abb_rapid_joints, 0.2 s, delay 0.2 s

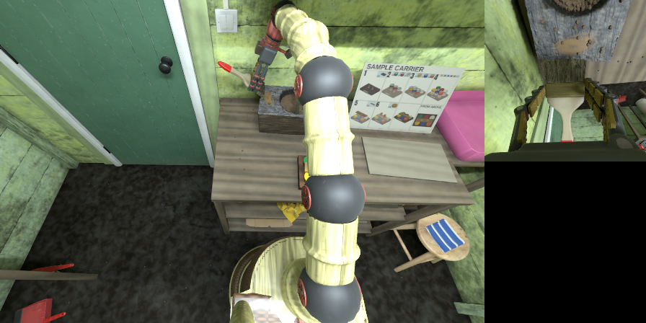R joints -6 47 5 51 19 74 -87, 820 165 1015, 2 31 -95, -100 4 0, 86. Torso joints 156. Base. Head 2 60. Camera 50 194 1630, 50 1 -87, 3 -100 0
MoveAbsJ [-5.7,47.4,5.2,50.7,18.7,74.2,-86.8], vmax, fine, tool0;
g_MoveTo 86.0;
Set_torso [155.7];
Set_base [0.0,0.0,0.0];
Set_head [1.7,59.6];

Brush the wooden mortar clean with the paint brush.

MoveAbsJ [-5.1,48.7,4.7,49.2,19.6,74.7,-84.4], vmax, fine, tool0;
g_MoveTo 60.5;
